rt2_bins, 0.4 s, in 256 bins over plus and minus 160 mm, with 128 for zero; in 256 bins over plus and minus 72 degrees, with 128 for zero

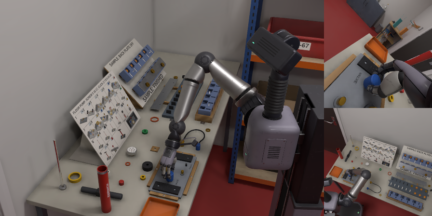R 412 -49 49, -3 3 -100, 44 90 2, 23, tips 12 18 105, 20 53 105, 5 55 105, -9 36 47. Base. Camera 400 1149 1126, 3 -85 -53, -100 -4 0

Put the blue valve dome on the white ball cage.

0 129 127 128 128 128 48 227 128 128 128 128 128 128 128 128 128 128 128 128 128 128 128
